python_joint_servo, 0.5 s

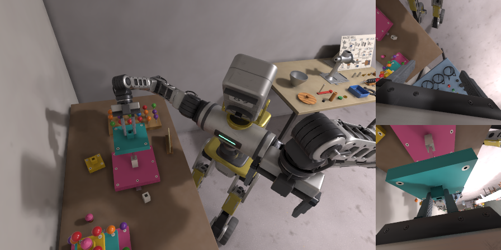R joints 128 116 -97 125 121 -88 -35, 290 -358 269, 40 55 -73, -81 59 1, 28. L joints 165 30 -130 79 147 -111 37, 345 209 505, 0 0 -100, 0 100 0, 110. Torso joints 365. Base. Camera 676 163 962, -60 -37 -71, -60 80 9
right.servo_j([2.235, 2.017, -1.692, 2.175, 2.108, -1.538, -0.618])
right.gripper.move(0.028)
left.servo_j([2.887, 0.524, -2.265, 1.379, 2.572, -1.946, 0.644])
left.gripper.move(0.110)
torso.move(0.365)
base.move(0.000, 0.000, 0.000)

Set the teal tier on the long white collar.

right.servo_j([2.186, 2.141, -1.906, 2.221, 1.971, -1.392, -0.783])
right.gripper.move(0.000)
left.servo_j([2.888, 0.524, -2.265, 1.376, 2.572, -1.948, 0.643])
